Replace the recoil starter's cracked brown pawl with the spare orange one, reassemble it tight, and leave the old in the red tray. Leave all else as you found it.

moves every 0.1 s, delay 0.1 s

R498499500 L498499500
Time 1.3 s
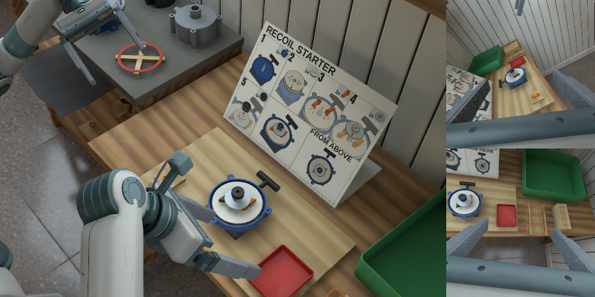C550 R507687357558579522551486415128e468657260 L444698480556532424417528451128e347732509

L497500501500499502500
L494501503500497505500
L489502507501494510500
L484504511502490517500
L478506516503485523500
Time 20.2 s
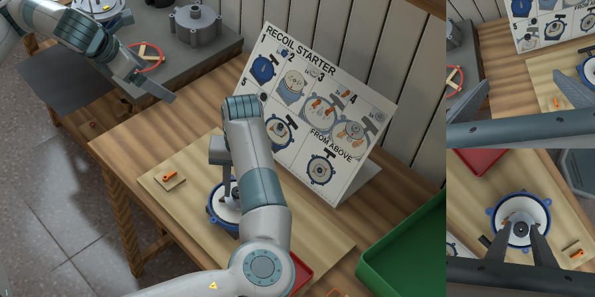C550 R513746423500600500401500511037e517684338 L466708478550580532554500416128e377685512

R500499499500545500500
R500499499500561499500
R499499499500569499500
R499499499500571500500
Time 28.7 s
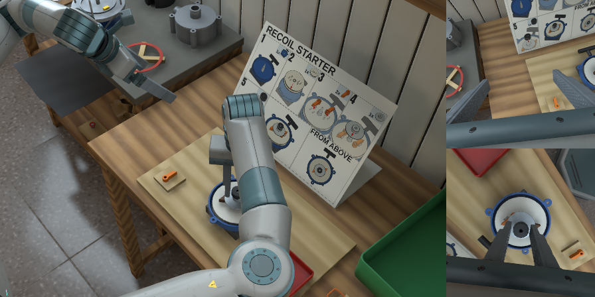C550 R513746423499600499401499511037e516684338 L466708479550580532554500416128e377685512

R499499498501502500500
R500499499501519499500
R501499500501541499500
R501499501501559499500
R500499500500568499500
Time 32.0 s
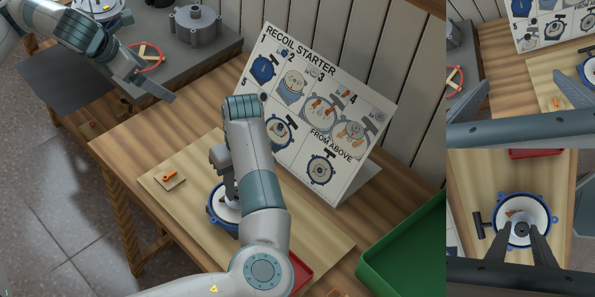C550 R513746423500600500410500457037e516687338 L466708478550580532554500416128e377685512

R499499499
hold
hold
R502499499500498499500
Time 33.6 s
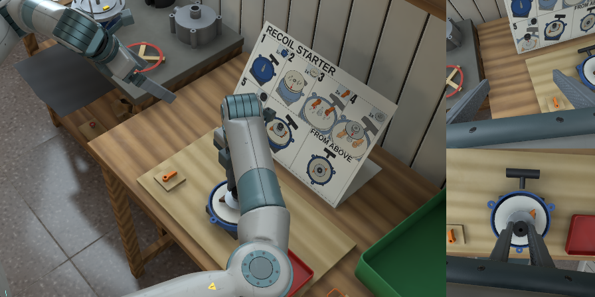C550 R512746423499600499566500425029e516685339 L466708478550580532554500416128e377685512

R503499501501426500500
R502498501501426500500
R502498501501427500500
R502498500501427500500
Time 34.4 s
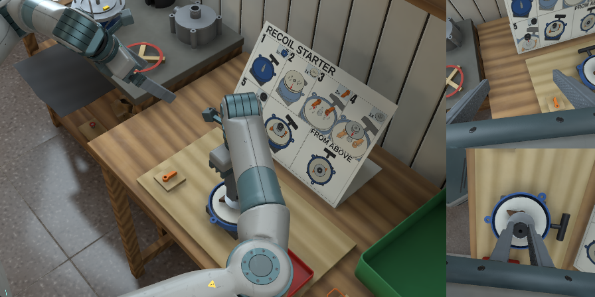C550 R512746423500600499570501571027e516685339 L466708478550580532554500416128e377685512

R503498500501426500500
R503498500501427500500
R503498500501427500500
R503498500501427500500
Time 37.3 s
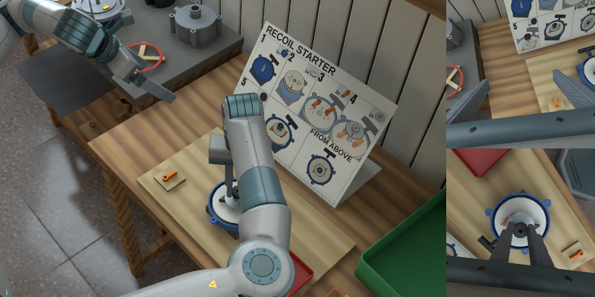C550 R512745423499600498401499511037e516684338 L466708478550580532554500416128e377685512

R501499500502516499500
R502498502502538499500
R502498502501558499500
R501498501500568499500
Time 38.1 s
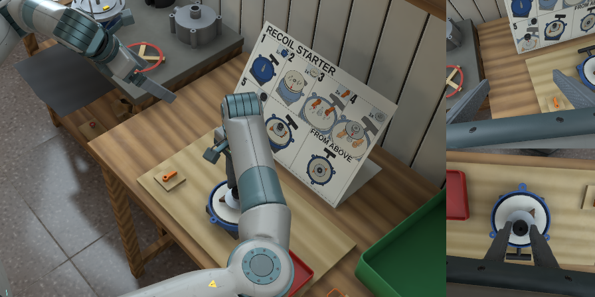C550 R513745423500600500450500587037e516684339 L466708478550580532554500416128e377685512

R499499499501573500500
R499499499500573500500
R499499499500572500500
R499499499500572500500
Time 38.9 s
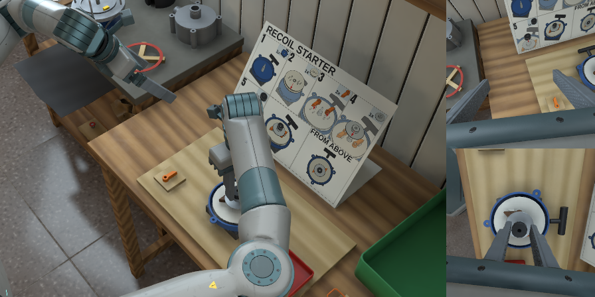C550 R513745424500600500590500543037e516685339 L466708478550580532554500416128e377685512

R499499499500573500500
R499499499500572499500
R499499498500572499500
R499499498500572500500
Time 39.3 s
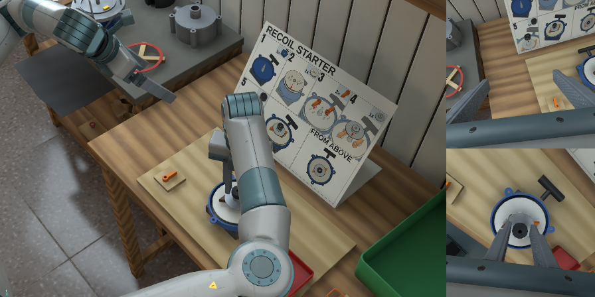C550 R513745424500600500593500463037e516685339 L466708478550580532554500416128e377685512

R499499499501573500500
R500499499501573500500
R500499499500573500500
R500499499500572500500
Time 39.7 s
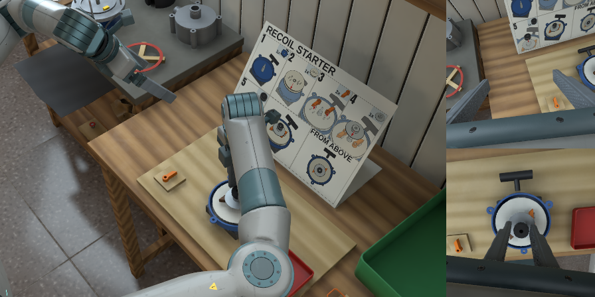C550 R513745424500600500536500407037e516686339 L466708478550580532554500416128e377685512

R499499499500572500500
R499499499500572500500
R499499498500573500500
R500499498500572500500
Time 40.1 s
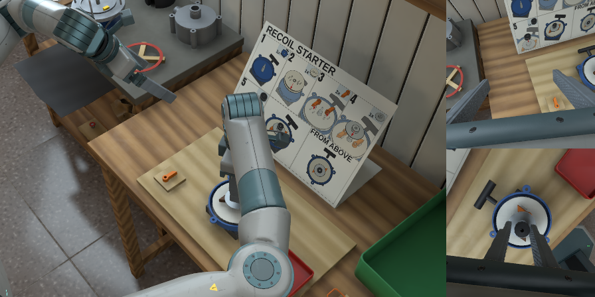C550 R513745424500600500456500410037e516687339 L466708478550580532554500416128e377685512

R500499498500556500500
R499499499500534500500
R499499499
R499499499500504500484
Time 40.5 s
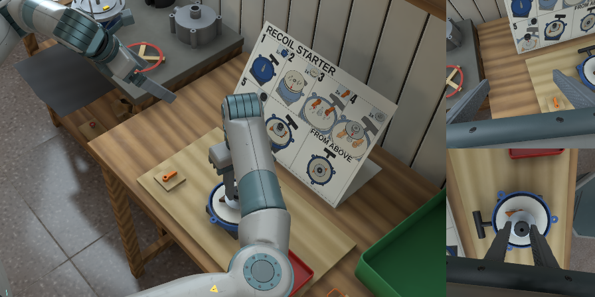C550 R513745424500600500410500457037e516687339 L466708478550580532554500416128e377685512

hold
hold
hold
hold
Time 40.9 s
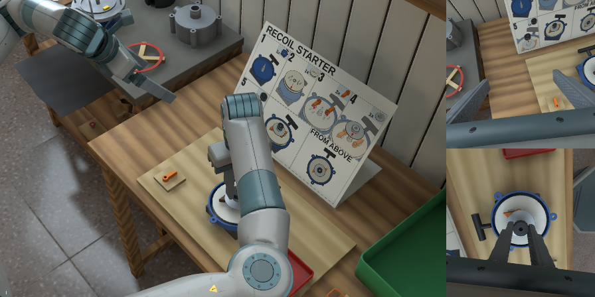C550 R512745423499600500408499460029e516687339 L466708478550580532554500416128e377685512

R501499499500484499500
R501499499500461499500
R501499499500442500500
R502499499500432500500
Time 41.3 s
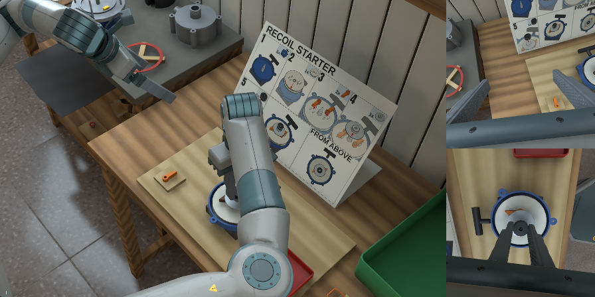C550 R512745423499600500420499440029e516687339 L466708478550580532554500416128e377685512

R502499499500428500500
R502499500500427500500
R502499500501427500500
R503499500501427500500
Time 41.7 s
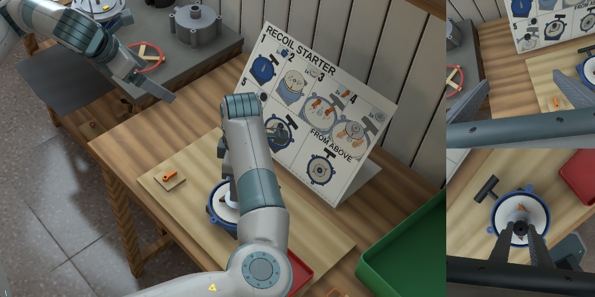C550 R512745423499600499487499401029e516686339 L466708478550580532554500416128e377685512

R503499501501426500500
R503499501501426499500
R503499502501426499500
R502499502502427499500
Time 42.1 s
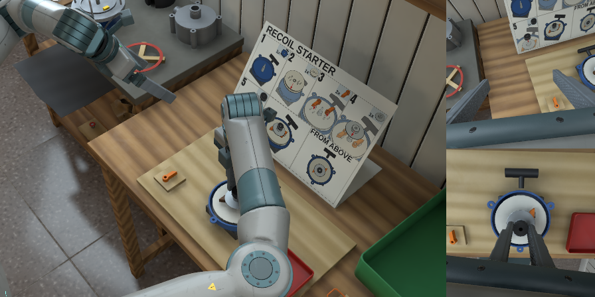C550 R512745423499600499564500423029e516686339 L466708478550580532554500416128e377685512

R502499502502427500500
R502499502502427500500
R501499503502426500500
R501499502502426500500
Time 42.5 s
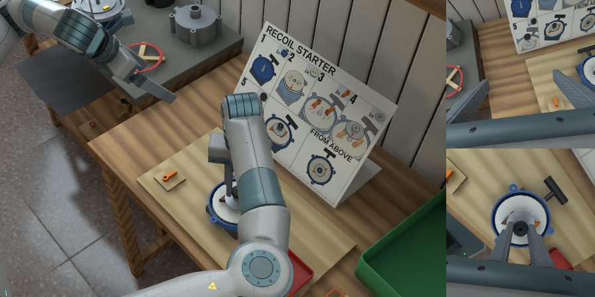C550 R513745423499600499600500494029e516685339 L466708478550580532554500416128e377685512

R500499502502426500500
R500499502501427500500
R500499502501427500500
R500499502501427500500
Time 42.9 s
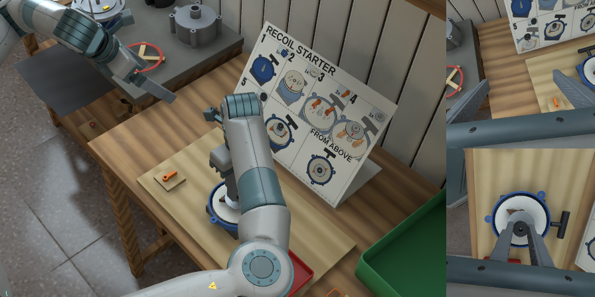C550 R513745423500600499572501569028e516685339 L466708478550580532554500416128e377685512

R500499502501426500500
R500499501501426501500
R500499501501426501500
R500499501501427501500
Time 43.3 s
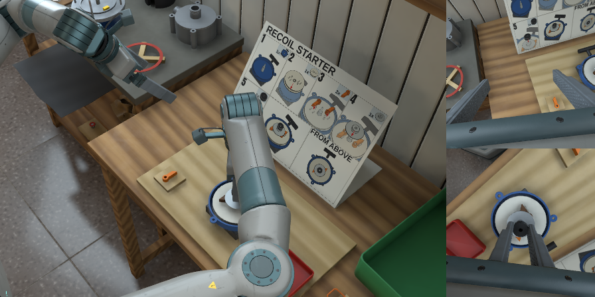C550 R513745423500600500498500600028e516684339 L466708478550580532554500416128e377685512

R500498501501427500504
R500498501501427500500
R500498501501426500500
R500498501501427500500
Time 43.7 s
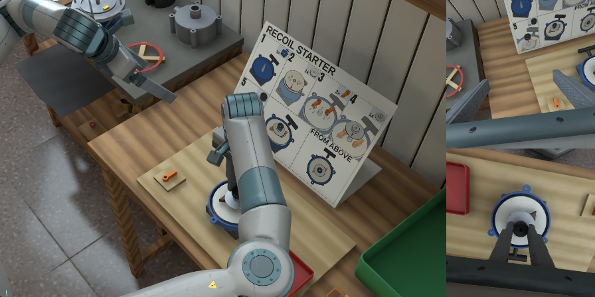C550 R513745423499600499426500567028e516684338 L466708478550580532554500416128e377685512

R500498501501443500500
R500498500501465499500
hold
hold
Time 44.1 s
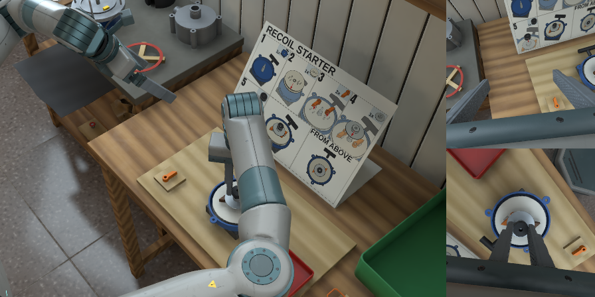C550 R513745423500600499401500514028e516684339 L466708478550580532554500416128e377685512

hold
hold
R500498500501499500510
R500498500501499500509
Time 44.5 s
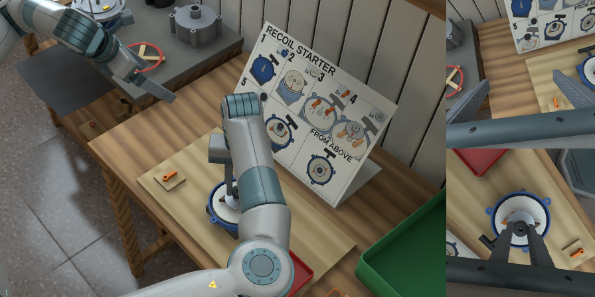C550 R513745423500600500401500512029e516684339 L466708478550580532554500416128e377685512

hold
R500500499500500500500
R500500498500507500500
R500500498500527500500
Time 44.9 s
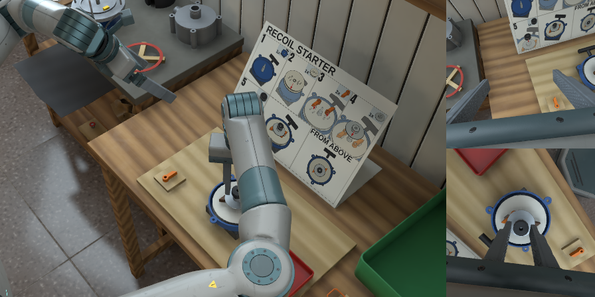C550 R513745424500600500401500512037e516684338 L466708478550580532554500416128e377685512

R499499498500549500500
R499499499500564500500
R499499499500570500500
R499499499500572500500
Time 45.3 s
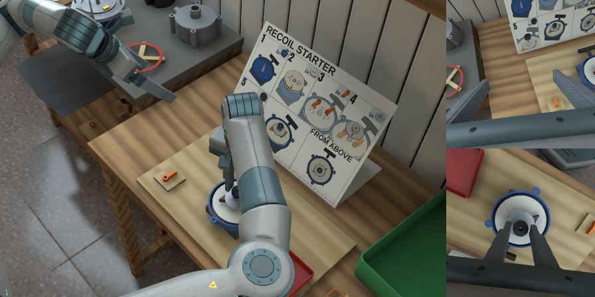C550 R513745424500600500420500560037e516684338 L466708478550580532554500416128e377685512

R500499499500572500500
R500499498500572500500
R500499498500572500500
R499499498500572500500
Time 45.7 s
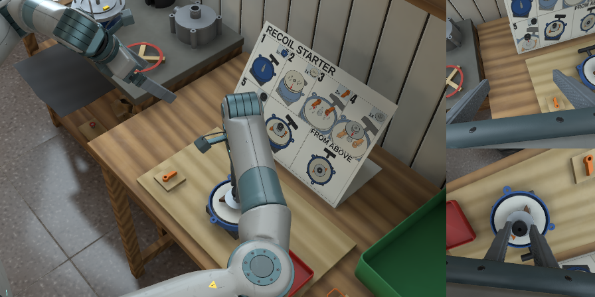C550 R513745424500600500489500599037e516684339 L466708478550580532554500416128e377685512

R499498499500572500500
R499499499500572499500
R499499499500573499500
R499499499500573500500
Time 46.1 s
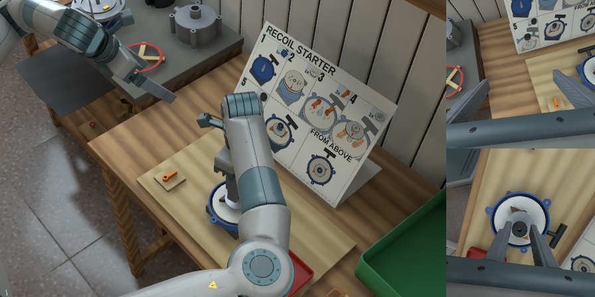C550 R513745423500600500565500576037e516684339 L466708478550580532554500416128e377685512

R499499499501572500500
R500499499501572500500
R500499498500572499500
R499499498500572500500
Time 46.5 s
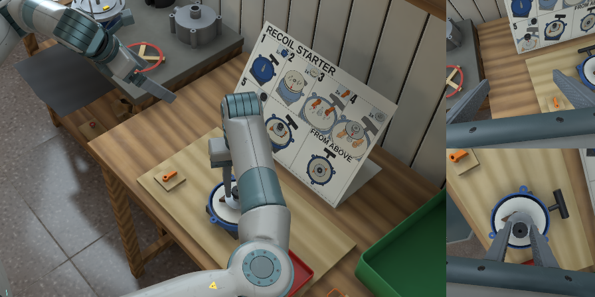C550 R513745424500600500600500504037e516685339 L466708478550580532554500416128e377685512

R499499498500572500500
R499499499500572500500
R500499498500573500500
R499499499500573499500
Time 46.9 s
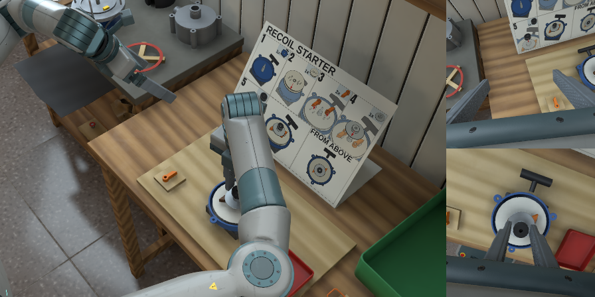C550 R513745423500600500571500429037e516685339 L466708478550580532554500416128e377685512

R499499498500573499500
R499499499500572499500
R500499498500572500500
R500499499500572500500
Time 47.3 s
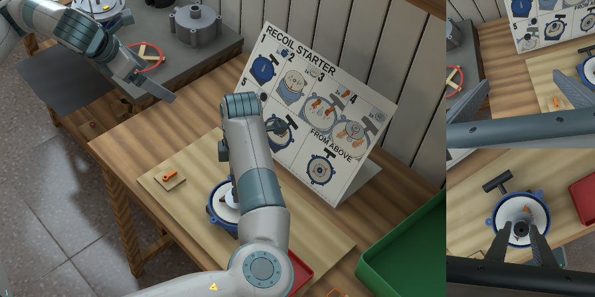C550 R513745423500600500496500400037e516686339 L466708478550580532554500416128e377685512

R500499498500572500500
R499499499500572500500
R499499499500566500500
R499499499500545500500
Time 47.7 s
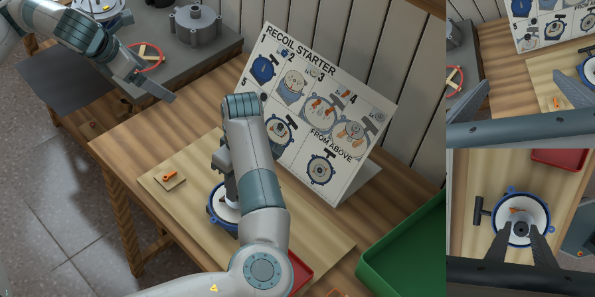C550 R513745423500600500425500434037e516687339 L466708478550580532554500416128e377685512

R500499499500524500500
hold
R500499498500502500484
R499499498
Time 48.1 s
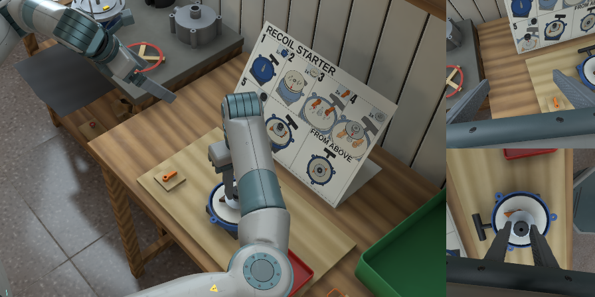C550 R513745423500600500409499460037e516687339 L466708478550580532554500416128e377685512

hold
hold
R500499499500494500500
R500499499501474500500
R500499499501453500500
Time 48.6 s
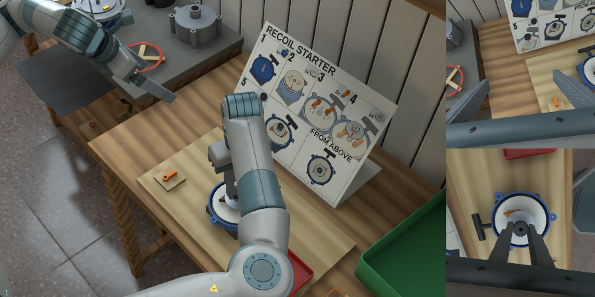C550 R513745423499600500409499458029e516687339 L466708478550580532554500416128e377685512

R500499499501439500500
R500499499500433500500
R500499499500431500500
R500499499501431500500
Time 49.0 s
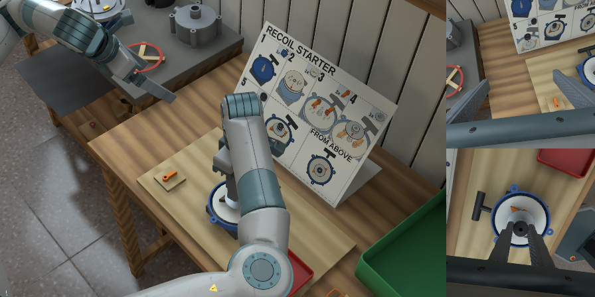C550 R512745423499600499448499415029e516687339 L466708478550580532554500416128e377685512

R501499499501431500500
R501499500501431500500
R501499500501430500500
R501499500501430500500
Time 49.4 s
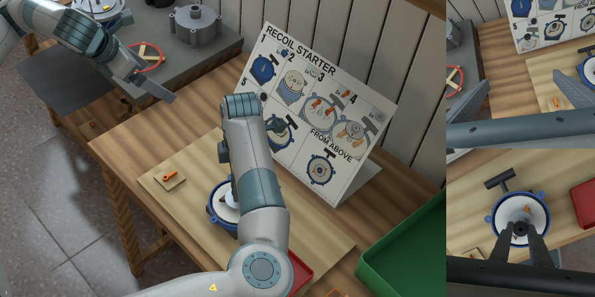C550 R512745423500600499523499403029e516686339 L466708478550580532554500416128e377685512

R501499500501431500500
R501499500501431500500
R500499501501431500500
R500499501500431500500
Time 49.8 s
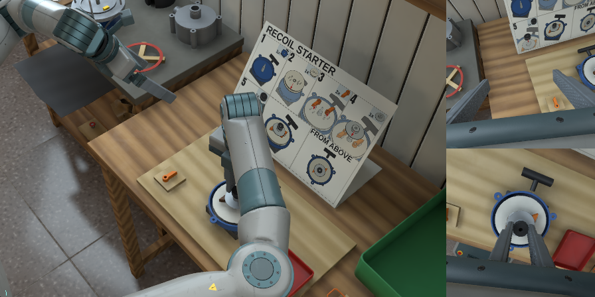C550 R513745423500600499585500448029e516685338 L466708478550580532554500416128e377685512

R500499501500430500500
R500498501500437501500
R499496501501457501500
R499494501501477500500
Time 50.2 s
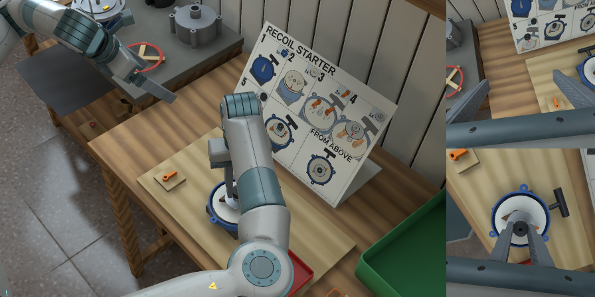C550 R513745423500600499597500523029e516685339 L466708478550580532554500416128e377685512

R499492501
R499492501
R499494500501500500500
hold
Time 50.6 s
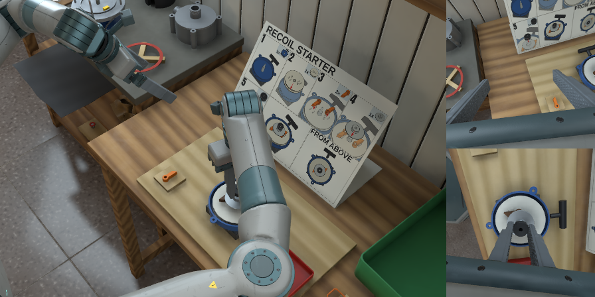C550 R513743423500600499591500542029e516684339 L466708478550580532554500416128e377685512

hold
hold
R499496498
R499493498
R501486497500502499500
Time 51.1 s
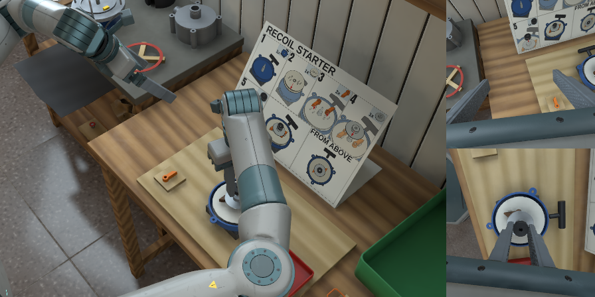C550 R513742423500600500591500541029e516683339 L466708479550580532554500416128e377685512

R503481494501504499500
R509474487502510496500
R515469478503516494500
R522467468505524491500
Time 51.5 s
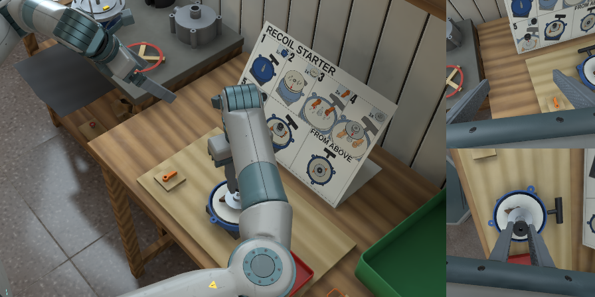C550 R514737422502600501593498537029e517680337 L466708479550580532554500416128e377685512

R528469459507530490500 L500499497500500500460
R533475452509534489500 L503501494500501500460
R536483448511536489500 L508504488500502500460
R538490445512537489500 L517508478500505500460
